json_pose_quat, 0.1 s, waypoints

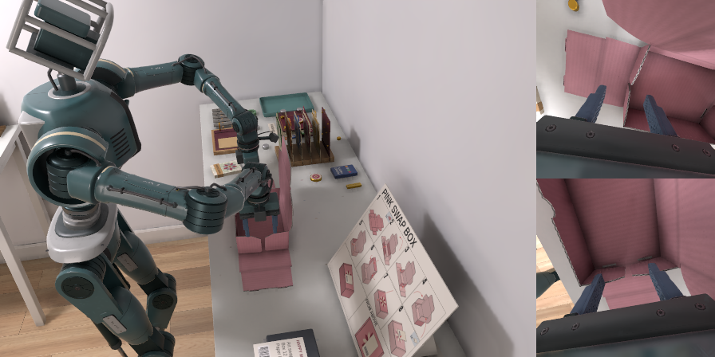R 462 -70 82, 2 9 -100, 100 -1 2, 69. L 469 163 102, 7 0 -100, 0 -100 0, 60. Base. Camera 393 -1199 1027, 7 82 -56, 99 -12 -6
{"right": {"position": [0.462, -0.070, 0.082], "rotation": [0.026, -0.710, -0.702, -0.038], "gripper": 0.069}, "left": {"position": [0.469, 0.163, 0.102], "rotation": [0.002, 0.999, 0.001, 0.035], "gripper": 0.060}, "base": [0.000, 0.000, 0.000]}

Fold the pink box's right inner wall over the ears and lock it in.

{"right": {"position": [0.461, -0.071, 0.073], "rotation": [0.031, -0.707, -0.706, -0.033]}, "left": {"position": [0.470, 0.159, 0.090], "rotation": [0.003, 0.999, -0.005, 0.036], "gripper": 0.051}}
